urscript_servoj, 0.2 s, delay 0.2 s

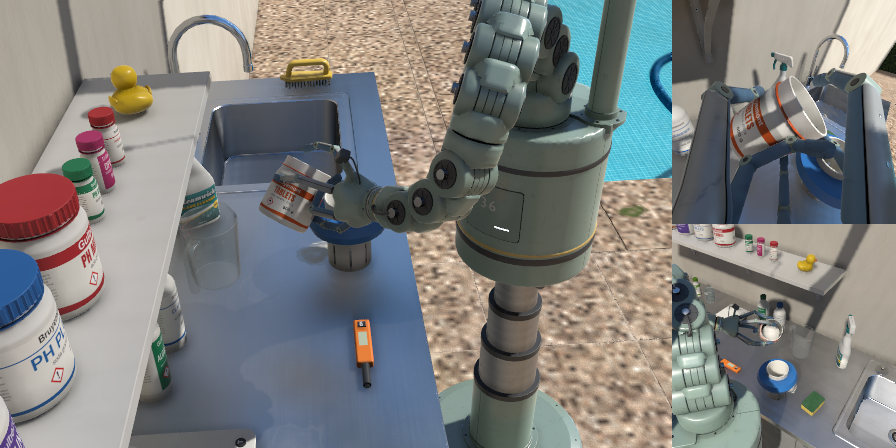R joints -3 20 -16 25 -47 24 -65, 420 -239 250, -6 -96 -28, -69 24 -68, 102, tips 0 -57 195, 71 -23 191, 32 44 196, -35 48 196, 37 12 115. Torso joints 353. Camera 1229 642 1008, -58 -57 -57, -68 73 -5
servoj([-0.0521, 0.3567, -0.2712, 0.4408, -0.8263, 0.4160, -1.1420])
rq_move(113)
set_thumb([0.000, -0.057, 0.195])
set_index([0.071, -0.023, 0.191])
set_middle([0.032, 0.044, 0.196])
set_ring([-0.035, 0.048, 0.196])
set_little([0.037, 0.012, 0.115])
set_torso([0.353])

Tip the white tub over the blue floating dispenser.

servoj([0.0404, 0.3625, -0.2861, 0.4323, -0.7843, 0.4194, -0.8902])
rq_move(134)
set_thumb([0.000, -0.041, 0.194])
set_index([0.071, -0.023, 0.192])
set_middle([0.025, 0.033, 0.195])
set_ring([-0.028, 0.038, 0.195])
